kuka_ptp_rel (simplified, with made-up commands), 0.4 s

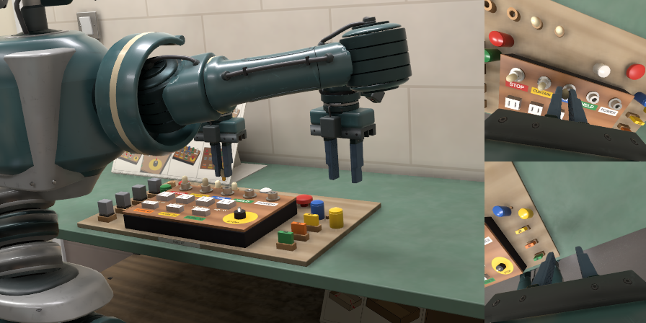R joints 118 74 -122 116 -86 83 -131, 384 -350 162, -1 -1 -100, -17 -99 1, 40. L joints 74 11 -77 75 72 -96 67, 506 14 103, 0 1 -100, 9 -100 -1, 13. Torso joints 374. Base. Camera -730 -902 530, 79 55 -26, 55 -83 -9

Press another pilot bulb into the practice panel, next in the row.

L: PTP_REL {A1 -0.74, A2 -1.23, A3 -0.39, A4 0.68, A5 -0.65, A6 0.16, A7 1.87}
L: GRIP(9.8)
